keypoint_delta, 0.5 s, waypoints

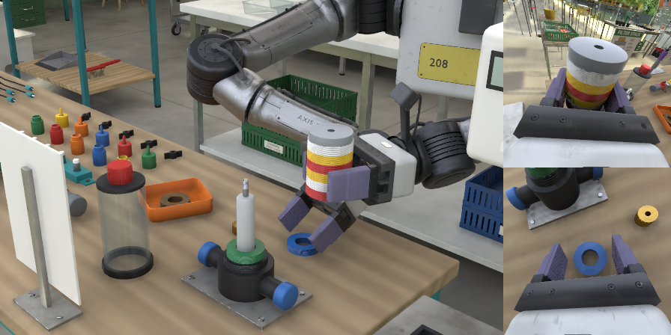R 86 548 960, -68 57 -46, -56 0 83, 72. L 91 353 755, -93 0 -38, -38 0 93, 56. Base. Camera 582, 0 41 91, 100 0 0

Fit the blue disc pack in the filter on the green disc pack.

R499508500489500517511500484 L500500500501499496498499504 B500500500
